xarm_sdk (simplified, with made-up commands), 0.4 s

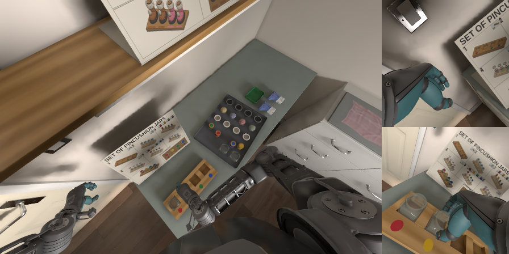R 150 41 76, 0 0 -100, 88 47 0, 54, tips 15 11 125, 24 80 125, 7 80 125, -10 43 57. L 296 428 209, 0 2 -100, -96 -28 -1, 29, tips 15 -25 124, 24 -69 125, 6 -69 126, -10 -40 66. Base. Head -19 69. Camera 213 -18 871, 34 -12 -93, -33 -94 0
right.set_servo_cartesian([149.9, 41.1, 76.4, -179.7, 0.1, 117.9])
right.set_gripper_position(476)
right.move_thumb(14.9, 11.5, 124.6)
right.move_index(23.6, 80.3, 125.4)
right.move_middle(6.5, 80.0, 125.4)
right.move_ring(-10.2, 43.1, 56.6)
left.set_servo_cartesian([295.9, 428.4, 208.7, -179.5, 1.0, -73.8])
left.set_gripper_position(256)
left.move_thumb(14.7, -25.0, 124.3)
left.move_index(23.6, -68.8, 125.2)
left.move_middle(6.3, -69.2, 125.7)
left.move_ring(-10.2, -40.4, 65.7)
base.move(0.0, 0.0, 0.0)
head.move(-19.2, 68.7)

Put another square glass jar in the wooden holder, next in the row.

right.set_servo_cartesian([158.9, 22.5, 107.4, -179.8, 0.0, 118.4])
right.set_gripper_position(537)
right.move_thumb(14.9, 8.5, 124.6)
right.move_index(23.6, 84.3, 125.4)
right.move_middle(6.5, 84.0, 125.4)
right.move_ring(-10.2, 40.2, 64.7)
left.set_servo_cartesian([295.9, 428.5, 208.8, -179.5, 1.0, -73.8])
left.set_gripper_position(260)
left.move_thumb(14.6, -24.8, 124.4)
left.move_index(23.4, -69.2, 125.9)
left.move_middle(6.3, -69.4, 125.8)
left.move_ring(-10.2, -40.4, 65.8)
base.move(0.1, -0.1, 0.0)
head.move(-19.1, 68.7)
